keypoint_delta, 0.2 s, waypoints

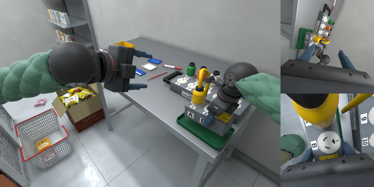R 257 457 423, -13 98 15, 77 0 64, 75. L 0 221 402, 68 43 59, 21 -89 41, 78. Camera 1382, -4 60 80, 100 6 0

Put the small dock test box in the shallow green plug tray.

R501509498505499510489498498 L500501499500499501501499500
